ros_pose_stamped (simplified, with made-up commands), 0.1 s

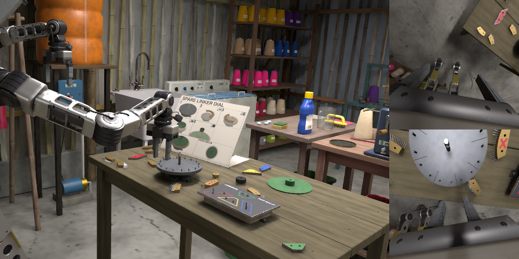R 433 -504 116, 0 0 -100, -1 -100 0, 40. L 403 -22 350, 0 0 -100, 0 -100 0, 110. Base. Camera -729 -1203 534, 88 43 -22, 45 -89 6
right_pose: {position: {x: 0.4326, y: -0.5041, z: 0.1158}, orientation: {x: 1.000, y: -0.003, z: 0.001, w: 0.001}}
right_gripper: {position: 0.0404}
left_pose: {position: {x: 0.4029, y: -0.0222, z: 0.3498}, orientation: {x: 1.000, y: 0.000, z: 0.000, w: 0.000}}
left_gripper: {position: 0.1100}
base: {forward: 0.0000, left: 0.0000, turn_left: 0.000}

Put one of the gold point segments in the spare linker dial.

right_pose: {position: {x: 0.4304, y: -0.5294, z: 0.1025}, orientation: {x: 0.998, y: 0.062, z: 0.001, w: 0.001}}
right_gripper: {position: 0.0530}
left_pose: {position: {x: 0.4029, y: -0.0223, z: 0.3498}, orientation: {x: 1.000, y: 0.000, z: 0.000, w: 0.000}}
